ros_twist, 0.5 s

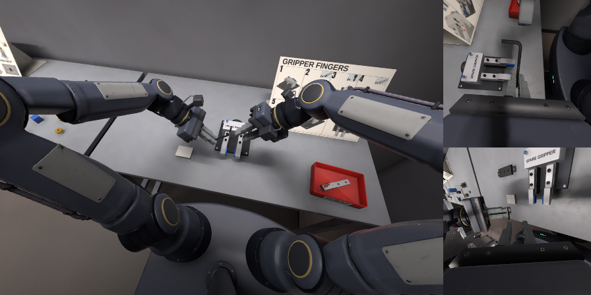R 350 22 223, -1 66 -75, 1 -75 -66, 22. L 352 119 162, 1 -68 -74, -100 -1 0, 4. Base. Head 13 58. Camera 38 16 645, 51 12 -85, 23 -97 0

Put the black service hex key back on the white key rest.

right_twist: {linear: {x: -0.023, y: -0.236, z: -0.021}, angular: {x: -0.76, y: -0.02, z: 0.02}}
right_gripper: {position: 0.069}
left_twist: {linear: {x: -0.008, y: 0.187, z: -0.111}, angular: {x: 0.76, y: 0.00, z: 0.00}}
left_gripper: {position: 0.000}
cmd_vel: {linear: {x: 0.000, y: 0.000}, angular: {z: 0.000}}
head: {pan: 0.00, tilt: 0.00}
